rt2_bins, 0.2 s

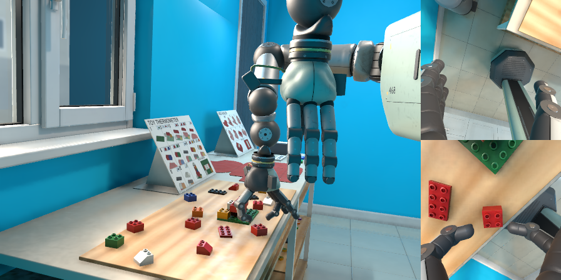R 417 -119 46, 0 -1 -100, -88 -47 0, 44, tips 0 -32 129, 23 103 129, 0 30 130, -23 103 129. L 395 291 279, 0 0 -100, 0 -100 0, 126, tips 0 76 145, 23 -74 147, 0 -74 147, -23 -74 147. Base. Camera 501 863 373, 5 -99 -12, -100 -6 5

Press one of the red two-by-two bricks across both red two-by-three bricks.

0 128 127 116 128 128 128 188 128 130 128 128 128 128 128 126 128 128 128 128 128 128 128 128 128 128 0 128 128 128 128 128 128 128 128 128 128 128 128 128 128 128
